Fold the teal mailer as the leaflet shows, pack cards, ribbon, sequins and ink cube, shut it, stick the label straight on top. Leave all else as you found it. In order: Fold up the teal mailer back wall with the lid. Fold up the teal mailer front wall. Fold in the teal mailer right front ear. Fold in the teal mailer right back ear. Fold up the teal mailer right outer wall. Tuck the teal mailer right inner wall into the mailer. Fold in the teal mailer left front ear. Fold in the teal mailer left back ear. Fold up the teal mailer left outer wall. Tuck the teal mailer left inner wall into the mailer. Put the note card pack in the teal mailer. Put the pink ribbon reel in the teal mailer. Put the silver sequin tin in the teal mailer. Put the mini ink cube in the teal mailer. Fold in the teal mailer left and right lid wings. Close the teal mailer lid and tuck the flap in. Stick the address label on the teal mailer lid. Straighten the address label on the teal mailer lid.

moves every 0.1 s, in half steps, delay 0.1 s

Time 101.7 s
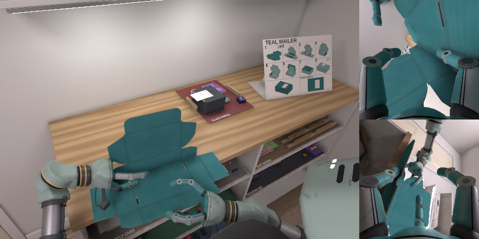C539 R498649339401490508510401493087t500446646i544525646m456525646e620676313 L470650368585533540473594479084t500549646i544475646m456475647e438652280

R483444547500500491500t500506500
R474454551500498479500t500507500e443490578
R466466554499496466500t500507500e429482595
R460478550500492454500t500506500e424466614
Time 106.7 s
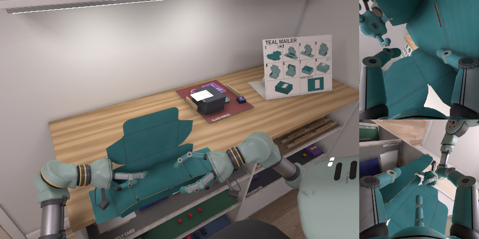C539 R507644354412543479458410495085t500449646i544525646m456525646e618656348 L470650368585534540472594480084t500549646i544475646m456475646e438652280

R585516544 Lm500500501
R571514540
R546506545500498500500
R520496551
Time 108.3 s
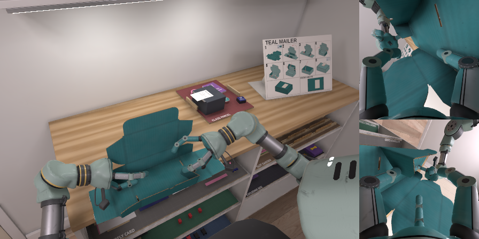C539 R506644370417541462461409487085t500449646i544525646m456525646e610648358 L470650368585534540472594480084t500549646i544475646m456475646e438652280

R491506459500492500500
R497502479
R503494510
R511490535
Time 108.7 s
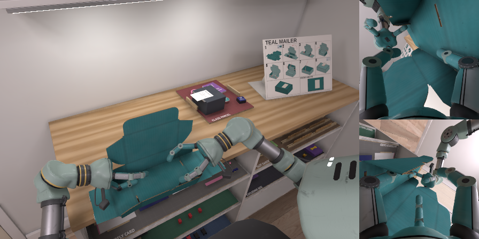C539 R504645363418541459462409485085t500449646i544525646m456525646e609650357 L470650368585534540472594480084t500549646i544475646m456475646e438652280

R525488557
R540492567505498502500
R550498561521490509500 Lm501500501
R552502551541482516500e525476509
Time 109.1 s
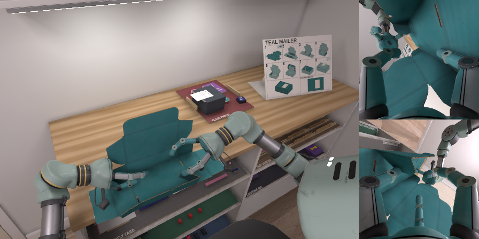C539 R506644368419541458462409485085t500449646i544525646m456525646e610646360 L470650368585534540472594480084t500549646i544475646m456475646e438652280

R549506539556474521500
R550508532563468522500 Lm501500500
R555508529566466523500
R560508528567464522500
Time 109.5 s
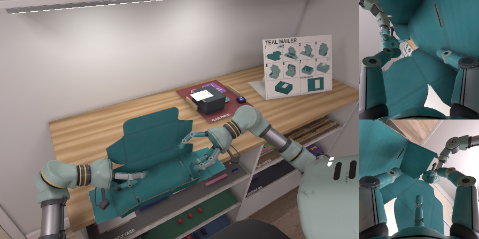C539 R515645377420543459475413458085t500449646i544525646m456525646e615643361 L470650368585534540472594480084t500549646i544475646m456475647e438652280

R564508528569462521500
R565508530568462519500
R557508539567460517500 Lm501500499
R539508554564458517500
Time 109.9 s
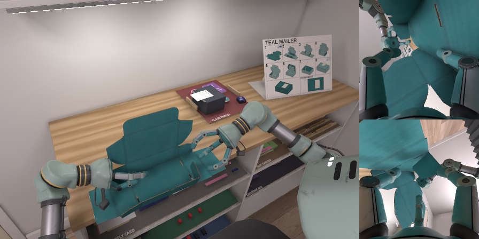C539 R524647382422549460495432427085t500449646i544525646m456525646e621637361 L470650368585534540472594480084t500549646i544475646m456475647e438652280

R509510577562456516500
R480510591556454514500
R452508573545462511500
R433504540533472506500
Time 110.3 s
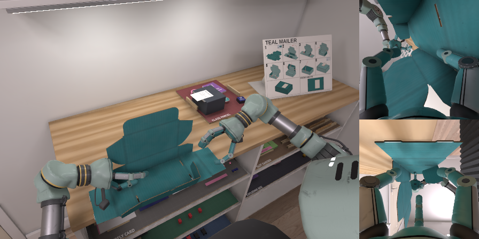C539 R529649391426554460516457411085t500449646i544525646m456525646e618631366 L470650368585534540472594480084t500549646i544475646m456475646e438652280

R431500504
R439498486
R462498485
R480498488
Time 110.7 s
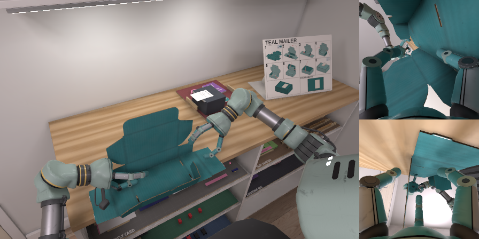C539 R520650398430558459532474409085t500449646i544525646m456525646e607628371 L470650368585534540472594479084t500549646i544475646m456475646e438652280

hold
hold
Lm500500501
hold
hold
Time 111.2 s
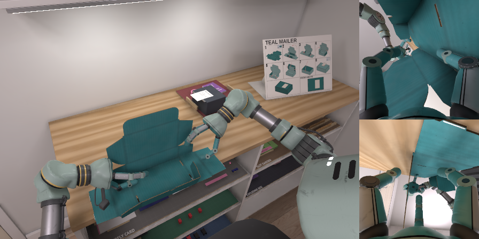C539 R516650396430559459532475409085t500449646i544525646m456525646e606629371 L470650368585534540472594480085t500549646i544475646m456474647e438652280

hold
hold
R498496497
Lm501501499
hold
R499498498
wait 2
R504494491488494500500
R511490482476490498500
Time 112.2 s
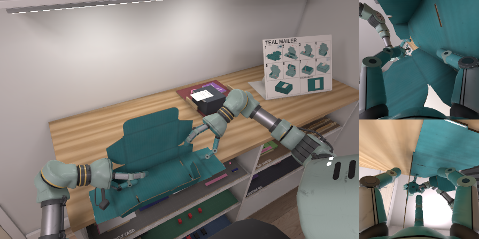C539 R516650396430559459532475409085t500449646i544525646m456525646e606629371 L470650368585534540472594480084t500549646i544475646m456475646e438652280

R519484473459486493500
R523480464452486488500 Lm501500500
R517478461451498486500
R505480460455514486500e501522490
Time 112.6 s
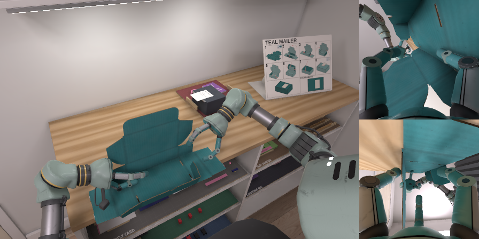C539 R518649393433554448536462415085t500449646i544525646m456525646e603627372 L470650368585534540472594480084t500549646i544475646m456475646e438652280

R495484462462528485500
R487486464466534485500
R482488469471538484500 Lm500500501
R480488472472538486500
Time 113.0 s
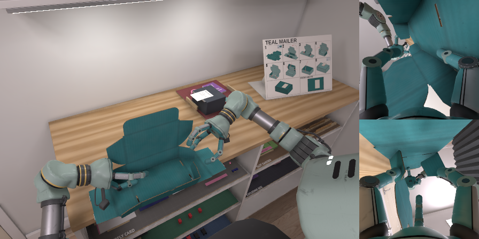C539 R518646386432545442524438425085t500449646i544525646m456525646e605631370 L470650368585534540472594480084t500549646i544475646m456475646e438652280

R476490474473538488500t500501500
R475490475474538490500
R471492477475538491500
R468492476477540492500t500502500
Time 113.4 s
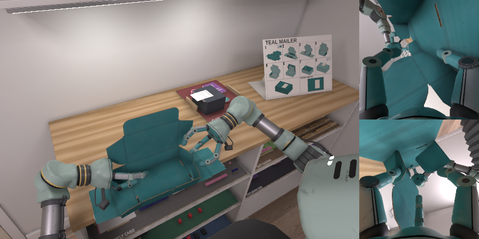C539 R515644383424542450504427432085t500449646i544525646m456525646e609637366 L470650368585534540472594480084t500549646i544475646m456475647e438652280

R463494475485540494500 Lm501500499
R457496472495538498500
R448498472513536502500
R439502473527534503500
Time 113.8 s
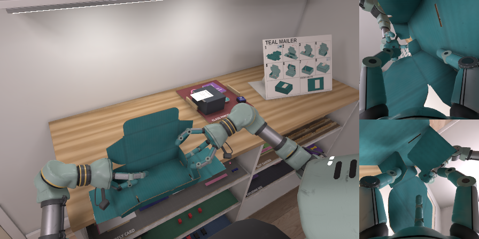C539 R510644380418541461489421440085t500450647i544525646m456525646e611643361 L470650368585534540472594480084t500549646i544475646m456475647e438652280

R433504478538532502500
R430506486541532500500
R440504495538526499500
R453502501531522498500
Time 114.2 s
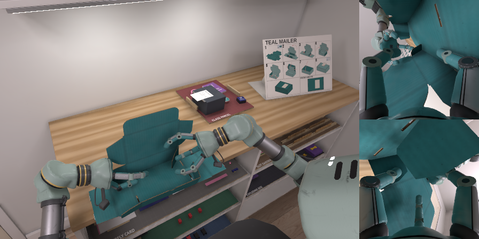C539 R499645377412545486476432431084t500450647i544525646m456525646e608648359 L470650368585534540472594480084t500549646i544475646m456475646e438652280

R470500503t500499500
R488498502
R508498498496496500500
R528494496483488503500
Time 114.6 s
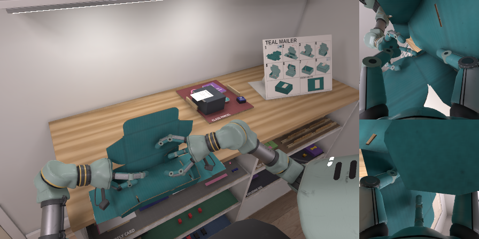C539 R493646378412547501469441425084t500450646i544525646m456525646e604650358 L470650368585534540472594480084t500549646i544475646m456475646e438652280

R547492499467480503500
R562488504454476503500e529488502 Lm501500501
R571484515442474503500
R576484524435476502500
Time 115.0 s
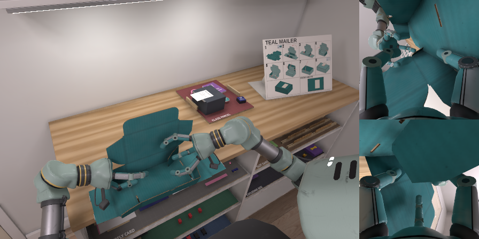C539 R498645377412545487475431432085t500450646i544525646m456525646e608648359 L470650368585534540472594480084t500549646i544475646m456475646e438652280

R579484527433488499500
R583486525438500496500
R563488515456504495500
Lm501501499
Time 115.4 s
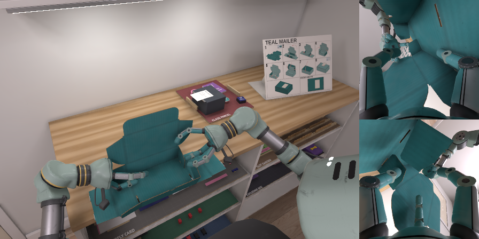C539 R510643381414537465480412458085t500450646i544525646m456525646e613645359 L470650368585534540472594480084t500549646i544475646m456475647e438652280

R512496500490502499500
R502498499
hold
hold
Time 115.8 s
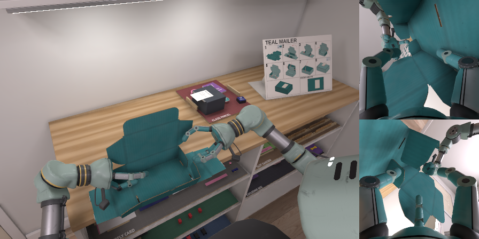C539 R515642382413534463478408468085t500450646i544525646m456525646e615645359 L470650368585534540472594480084t500549646i544475646m456475646e438652280

R521504497497506502500t500508500i492496500m508496500
R548508496491512505500t500512500i489494500m511494500
R584516494484518509500t500512500i490494500m510494500
R608520492477524513500t500512500i490494500m510494500
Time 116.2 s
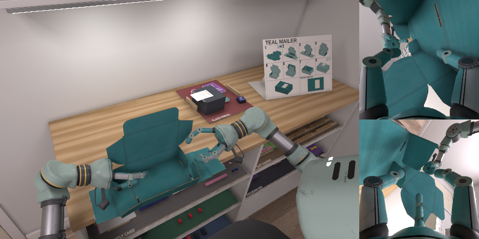C539 R518643382412533465477407470072t500457647i538522646m462522646e618646357 L470650368585534540472594480084t500549646i544475646m456475646e438652280

R619528483472526516500t500503499i496498499m504498499e599536403
R619534472471526518500t500512497i485491496m515491496e595540387 Lm500500501
R604544457472524520500t500504500i496498500m504498500
R584552450477520520500t500500501i501500501m500500501
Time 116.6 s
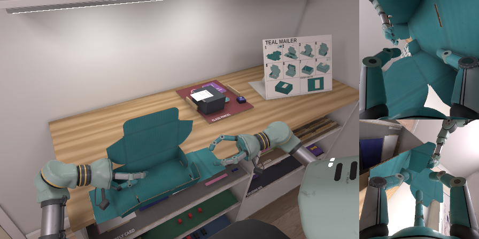C539 R537647379405520474483402488042t500470645i525514645m475514645e633651343 L470650368585534540472594480084t500549646i544475646m456475647e438652280

R552564462483514514500t500508498i490494497m510494497 Lm501500500
R523570485t500500501i501501501m499501501
R495556519t500498501
R477532545 Lm501500499
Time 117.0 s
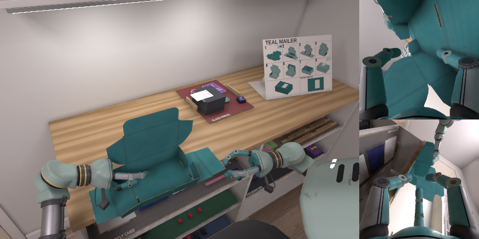C539 R545657375402510481490401498036t500473646i522513645m478513645e641657327 L470650368585534540472594480084t500549646i544475646m456475647e438652280

R470500553
R473476550
R479452532500496500500
R484434516500494500500e484482541
